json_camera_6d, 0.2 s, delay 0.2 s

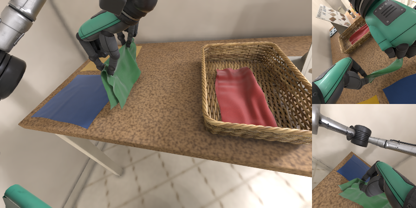R -127 -86 313, -11 63 77, -97 -23 5, 0, tips 14 34 124, 17 48 124, 7 45 63, -10 43 56, -22 42 51. L -95 -198 405, -11 63 77, -97 -23 5, 0, tips 15 -39 125, 16 -53 126, 6 -45 63, -10 -43 56, -22 -42 51. Base. Head 22 28. Camera 1096, -14 -66 -74
{"right": {"position": [-0.127, -0.086, 0.313], "rotation": [-0.212, 0.740, -0.638, -0.971, -0.233, 0.053], "gripper": 0.000, "thumb": [0.014, 0.034, 0.124], "index": [0.017, 0.048, 0.124], "middle": [0.007, 0.045, 0.063], "ring": [-0.010, 0.043, 0.056], "little": [-0.022, 0.042, 0.051]}, "left": {"position": [-0.095, -0.198, 0.405], "rotation": [-0.204, 0.746, -0.634, -0.973, -0.226, 0.047], "gripper": 0.000, "thumb": [0.015, -0.039, 0.125], "index": [0.016, -0.053, 0.126], "middle": [0.006, -0.045, 0.063], "ring": [-0.010, -0.043, 0.056], "little": [-0.022, -0.042, 0.051]}, "base": [0.000, 0.000, 0.000], "head": [0.386, 0.488]}

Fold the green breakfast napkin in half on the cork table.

{"right": {"position": [-0.104, -0.074, 0.319], "rotation": [-0.212, 0.740, -0.638, -0.952, -0.303, -0.035], "gripper": 0.000, "thumb": [0.016, 0.047, 0.120], "index": [0.020, 0.037, 0.120], "middle": [0.007, 0.045, 0.063], "ring": [-0.010, 0.043, 0.056], "little": [-0.021, 0.041, 0.052]}, "left": {"position": [-0.070, -0.186, 0.411], "rotation": [-0.204, 0.747, -0.632, -0.956, -0.290, -0.035], "gripper": 0.000, "thumb": [0.016, -0.054, 0.120], "index": [0.019, -0.038, 0.120], "middle": [0.006, -0.045, 0.062], "ring": [-0.010, -0.042, 0.056], "little": [-0.021, -0.042, 0.051]}, "base": [0.000, 0.000, 0.000], "head": [0.385, 0.488]}
